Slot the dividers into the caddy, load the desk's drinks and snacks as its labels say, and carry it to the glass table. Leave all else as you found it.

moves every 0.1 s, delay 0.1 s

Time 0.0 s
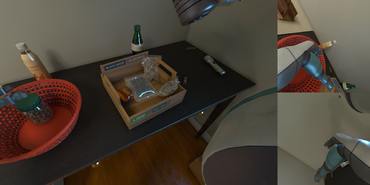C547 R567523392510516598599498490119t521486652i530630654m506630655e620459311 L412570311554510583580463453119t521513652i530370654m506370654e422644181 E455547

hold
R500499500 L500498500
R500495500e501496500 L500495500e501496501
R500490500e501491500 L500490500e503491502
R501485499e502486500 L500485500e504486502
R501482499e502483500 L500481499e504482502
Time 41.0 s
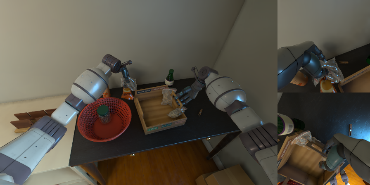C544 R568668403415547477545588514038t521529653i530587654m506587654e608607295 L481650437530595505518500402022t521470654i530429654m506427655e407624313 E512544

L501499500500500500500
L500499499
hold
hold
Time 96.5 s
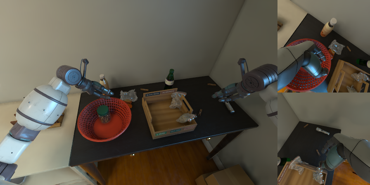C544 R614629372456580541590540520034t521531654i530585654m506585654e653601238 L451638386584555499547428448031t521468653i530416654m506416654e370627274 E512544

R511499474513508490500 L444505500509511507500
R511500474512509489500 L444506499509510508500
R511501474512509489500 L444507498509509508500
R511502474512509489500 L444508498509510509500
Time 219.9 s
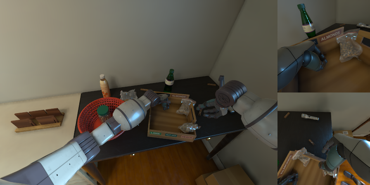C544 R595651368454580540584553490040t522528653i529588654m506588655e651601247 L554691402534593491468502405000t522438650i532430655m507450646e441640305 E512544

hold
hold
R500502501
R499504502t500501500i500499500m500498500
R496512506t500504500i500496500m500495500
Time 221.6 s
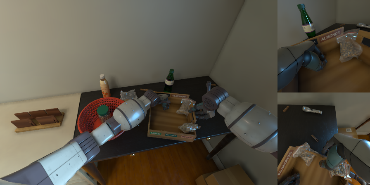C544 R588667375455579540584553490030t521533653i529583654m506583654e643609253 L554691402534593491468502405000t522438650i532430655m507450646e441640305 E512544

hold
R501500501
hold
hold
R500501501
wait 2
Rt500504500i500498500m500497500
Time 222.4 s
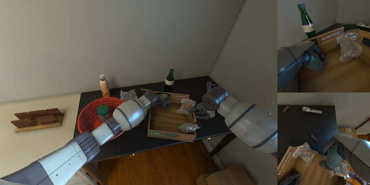C544 R588666375455579540584553490030t521533653i529583654m506583654e643609253 L554691402534593491468502405000t522438650i532430655m507450646e441640305 E512544

Rt500505500i500496500m500495500
Rt500505500
Rt500504500i500496500m500495500
Rt500504500i500496500m500495500
Rt500504500i500496500m500495500
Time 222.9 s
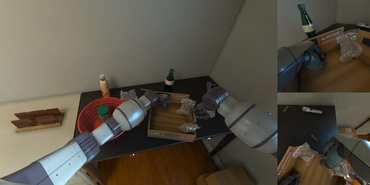C544 R588666375455579540584553490018t521539653i529578654m506577654e643609253 L554691402534593491468502405000t522438650i532430655m507450646e441640305 E512544

Rt500504500i500496500m500495500
Rt500504500i500496500m499500500
Rt500504500i500496500
Rt500499500i500496500m500501499
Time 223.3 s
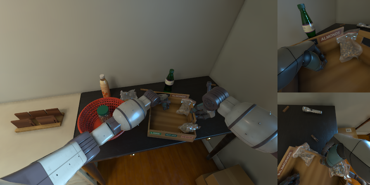C544 R588666375455579540584553490011t521543654i529574654m506575655e643609253 L554691402534593491468502405000t522438650i532430655m507450646e441640305 E512544

Rt500506498i500497499m501496499
Rt502520493i500489496m501492497
Rt504532487i500482492m501488495
Rt504534485i500479491m500488495
hold
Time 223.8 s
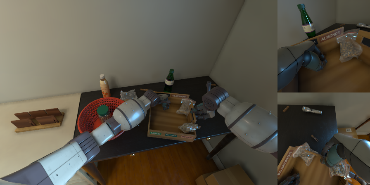C544 R588666375455580540584553490006t522546653i530571654m506573654e643609253 L554691402534593491468502405000t522438650i532430655m507450646e441640305 E512544

hold
Rm501488494
hold
hold
hold
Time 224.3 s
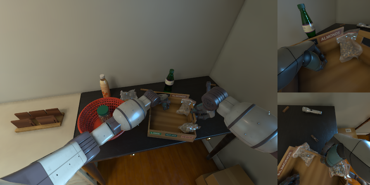C544 R588666375456580540585552489005t522546652i532571654m506573654e643609254 L554691402534593491468502405000t522438650i532430655m507450646e441640305 E512544

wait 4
R503501506500497501500 L498508502497499500500
R505500511500495501500 L498508504497496500500
R506500515500494501500 L497508506497495500500
R505501516500493502500t505533485 L496508506498494501500
R504501515500493502500 L496508505498494501500
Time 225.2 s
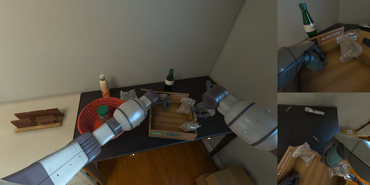C544 R590666379454580537585552494005t522546652i532571654m506573654e642608256 L554691404535593492473502404000t522438650i532430655m507449647e442641305 E512544

R504500515500494501500 L496508504498494500500
R504500516500494501500 L496508504498494500500
R503501516500493501500e499495508 L496508505499494500500
R503501516501493502500e499494508 L497508504499494501500
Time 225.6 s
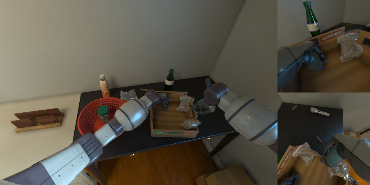C544 R591666384451580533585552501005t522546652i532571654m506573654e641607259 L553691406536593494482500402000t522438650i532430655m507449647e445642304 E512544

R503500514501494502500 L497508503499494501500
R502500510500496501500
hold
hold
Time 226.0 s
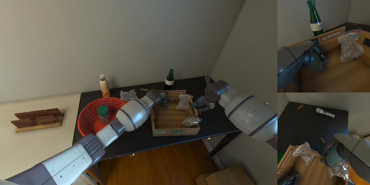C544 R592667388449580530585552507005t522546653i532571654m506573654e641606261 L553691408536593496488500401000t522438650i532430655m507449647e446642303 E512544

hold
Rt506533486i497479491
R499500502500499502500
R499501502 L498506499t503478489i497524490m500495503
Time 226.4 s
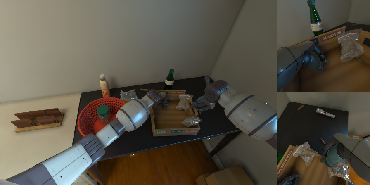C544 R592666388449580530585552507005t521546653i529571654m506573654e641606261 L553691408536593496488500401000t522438650i532430655m507449647e446642303 E512544

L498498499t501499498i498508496m499484506
R499501501 L499488498t500528504i499485500m499462509
Rt508533485i501480491 L500477495500499498500t499544504i501471499m499456508
L502470490500498496500t499540504i500475500m499459504
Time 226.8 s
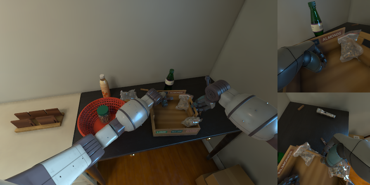C544 R592666388448580531585552507006t521546653i529571654m506573654e641606261 L553687406536593496488500401022t522461653i531416655m506419655e445642302 E512544

L502467483500498495500t499527500i499481499m500474499
L503465477500497494500m500482499e489507489
L503467472499496492500m500493500
L505471468499496491500m500501500
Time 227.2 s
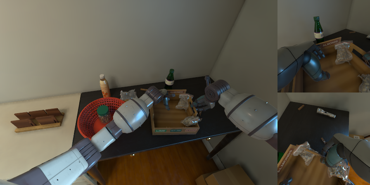C544 R592666388448580530585552507005t522546653i531571653m506573654e641606261 L554672397545589498493501400071t521487653i530397654m506392654e441646297 E512544

L508478462499496490500m500504500
L511486456499495488500m500504500e494518467
L514495452499494486500e487516467
L513501456499494488500e490515467
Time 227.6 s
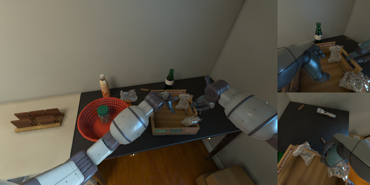C544 R592667388448580530585552507005t522546653i531571653m506573654e640606261 L559665381559581501501501400070t521488653i530397654m506396654e438653285 E512544

L508503473499496492500e496510478
L504502490e500504491
hold
hold
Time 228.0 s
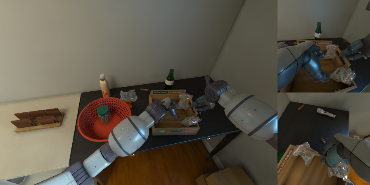C544 R592667388448580530585552507005t522546653i531571653m506573654e641606261 L561665374565576503504500400070t521488653i530397654m506397654e437655279 E512544

hold
hold
L501501499
L501502499
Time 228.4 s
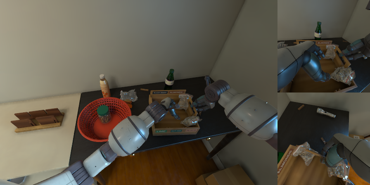C544 R592667388448580530585552507005t522546653i531571653m506573654e641606261 L561665374565576503504500400070t521488653i530397654m506397654e437655279 E512544

hold
hold
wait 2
R500502500 L503513497500506499500t500497500i500503500m500502500
R500503500 L506526495500511498500t500495500i500506500m500505500
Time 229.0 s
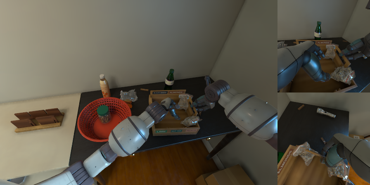C544 R592667388448580530585552507005t522546653i531571653m506573654e641606261 L562666373565576502504500400070t521488653i530397654m506397654e436655280 E512544

R500505500 L507533495500512498500t500495500
R500506500 L507530495500511498500t500499500i500501500m500499500
R501507499 L507527496500507498500t500491500i500505500m500502500
R501508499 L507523498500504499500t500499500i500501500m500501500
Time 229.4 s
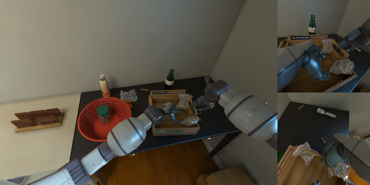C544 R592667389448580530585552507005t522545653i531570653m506571654e641606261 L565678371566575492487500401062t521483653i530402654m506400654e432654282 E512544

L507521498t500496500i500503500
Ri498482493m501491496 L508519500t500502500i500498500m500501500
L510515499e508502499
L512510500
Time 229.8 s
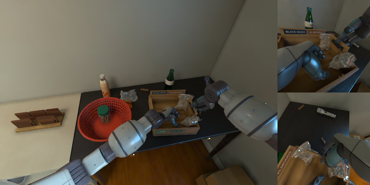C544 R592667389448580531585552507005t522544653i530569653m506570653e641607261 L568687370566574490485500401056t521480653i530404654m506402654e435654281 E512544

L513504501
Ri499484493m500493497 L513502501
L513500501
L514500501
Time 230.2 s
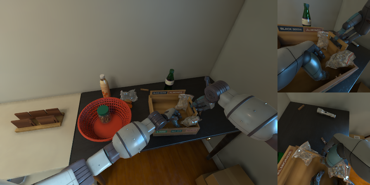C544 R592667389449580531585552508005t522544653i529568653m507570653e641607261 L573688370566574490485500401058t521481653i530403654m506402654e439655281 E512544

L513500502
L513499501
L513499501
L513500501
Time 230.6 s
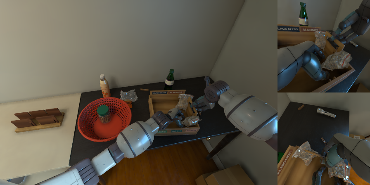C544 R592667389449580531585552508005t522544653i529569653m507570653e641607261 L578688370566574490485500401058t521481653i530403654m506402654e444655282 E512544

L513501501
L514500501
L513499501
L512499501
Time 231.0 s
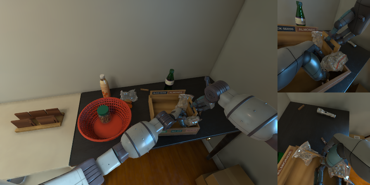C544 R592667389449580531585552508005t522544653i529569653m507570653e641607261 L583688370566574490485500401058t521482653i530403654m506402654e449654282 E512544

L508500501
hold
hold
Lt502498500
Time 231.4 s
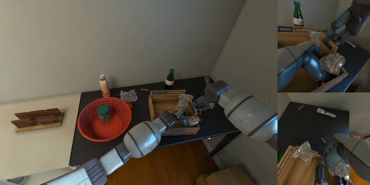C544 R593667389449580531585552508005t522544653i529569653m507570653e641607261 L585688370566574491485501401059t520483653i530403654m506402654e451654282 E512544

hold
Rt505536484 Lt502497500i500499501
L502502500499500500500
hold
Lt502497500i500498500
hold
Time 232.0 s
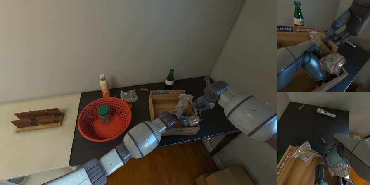C544 R592667389449580531585552507005t522544653i529569653m507570653e641607261 L585688370567574491486500401058t522481653i530403654m506402654e451655282 E512544

hold
Li500498500
hold
hold
hold
Lt501498500
hold
Li500498501
hold
hold
Lt500499500i500497500
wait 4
Lt501500500
hold
Lt500501500
hold
hold
hold
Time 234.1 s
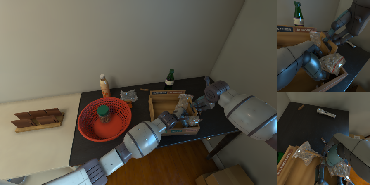C544 R592667389449580531585552507005t522544653i529569653m507570653e641607261 L585687370567574491486500401059t521482653i530402655m506402654e451655282 E512544

Lt500499500
Lt500498500i500501500m500501500
R500508499 L503502501499499501500t500495500i500505500m500504500
R500509499i500484494m500493497 L503502501499498501500
R500511499 L504502501500497500500t500495500i500505500m500504500
R500512499 L504502501500497500500t500496500i500505500m500504500e506502495
R500513499t504535485i500483493m500492496 L504502501499496500500t500496500i500505500m500504501e506502496
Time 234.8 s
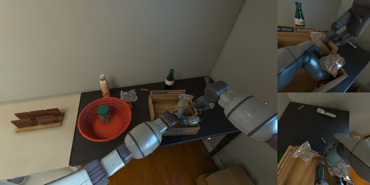C544 R593668389449580531585552508005t522544653i529569653m506570653e641607261 L586687371567574493490501401051t521478653i529406655m506407654e454655280 E512544

R500515499 L504502501499496501500t501496500i500505500m500504501e507502495
R500516499 L504502501499497501500t501495500i501506500m500505500e508503493
R500516499 L504502502500497500500t501495500m500506500e508502494
L504502502500498500500t501494500i500503500m500506500e505502496
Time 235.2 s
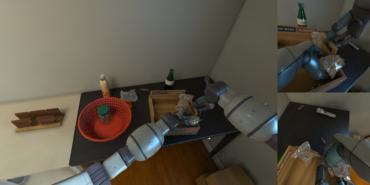C544 R593668389449580531585552507003t522543653i531567652m506567652e640607262 L587687371567574496495500400045t520477654i530410655m506413655e456656278 E512544

Ri498482492m500496498 Lt501494500i500500499m500505500
Rm500499500 Lt501494500m500506500
Ri499484493 Lt501494500i500499500m500506500
Rt505525488 Lt500494500i500499501m500506500
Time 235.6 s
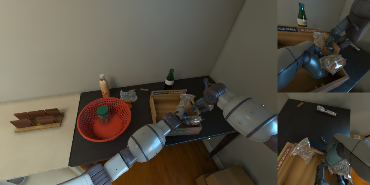C544 R592671388448580530585552507000t521554650i528566652m506563650e639608260 L587687371567574498496500400035t521471654i530411654m506420655e456656277 E512544

Ri501483493m500497499 Lt500493499i500499500m500506499
Rt505525488 Lt500493500m500506500
Lm500506500
Ri499482492 Lt500493499m500506499
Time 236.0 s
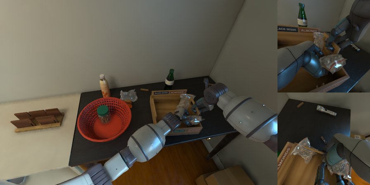C544 R592671388448580530585553507000t521555650i530566653m506562650e640608260 L587687371567574498496500400028t521467654i530410654m506426655e456656277 E512544

Rt505525488 Lt500498499m500508499
hold
Rt505526488 Lt500490498i500503500m500504498
Lt502475493i500512498m500506496
